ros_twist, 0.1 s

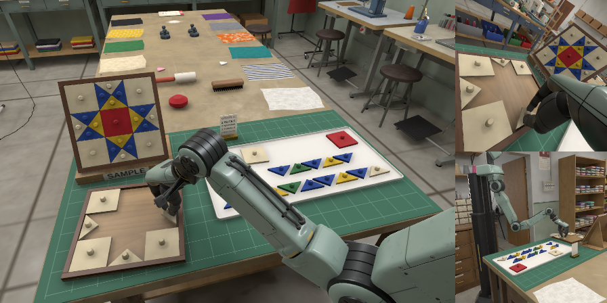R 661 112 42, 0 0 -100, 100 2 0, 1, tips 20 42 148, 22 70 150, 8 54 76, -13 51 67. Base. Camera 245 339 583, 53 -57 -63, -73 -69 0

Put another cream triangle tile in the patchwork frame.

twist: {linear: {x: -0.008, y: -0.004, z: -0.017}, angular: {x: 0.00, y: 0.00, z: 0.00}}
gripper: {position: 0.000}
thumb: {thumb_x: 0.000, thumb_y: 0.000, thumb_z: 0.000}
index: {index_x: 0.000, index_y: 0.000, index_z: 0.000}
middle: {middle_x: 0.000, middle_y: 0.000, middle_z: 0.000}
ring: {ring_x: 0.000, ring_y: 0.000, ring_z: 0.000}
cmd_vel: {linear: {x: 0.000, y: 0.000}, angular: {z: 0.00}}
